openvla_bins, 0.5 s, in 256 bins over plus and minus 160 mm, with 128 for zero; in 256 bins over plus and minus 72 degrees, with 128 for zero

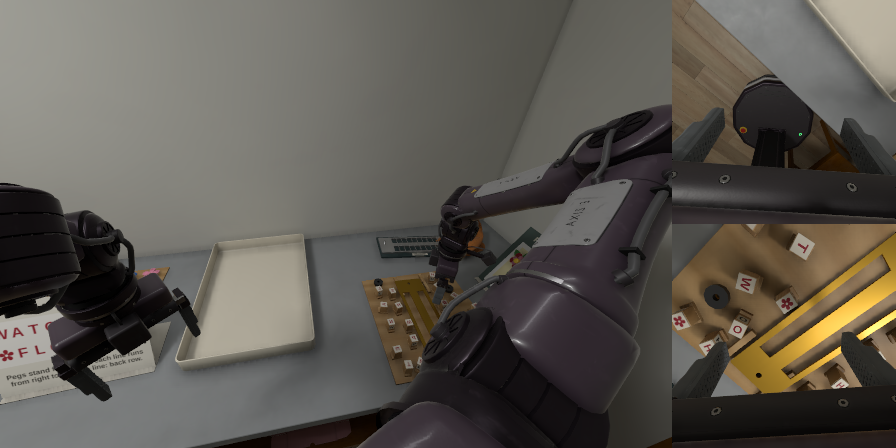R 301 178 735, 0 82 58, -41 53 -74, 106. L -272 195 373, 0 82 57, 66 -43 61, 110. Base. Camera 667, 0 -82 -58

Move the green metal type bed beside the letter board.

128 128 128 128 128 128 246 128 128 128 128 128 128 255 163 56 144
